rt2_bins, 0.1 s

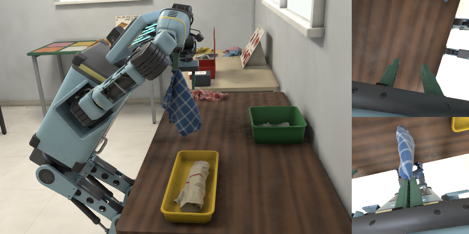R 394 -58 307, -17 0 -98, 0 -100 0, 3. L 418 160 161, 1 -20 -98, -100 1 -1, 45. Base. Camera 583 -1496 645, -13 93 -35, 99 11 -6

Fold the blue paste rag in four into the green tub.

0 128 128 128 128 128 128 247 128 128 128 128 128 128 152 128 128 128
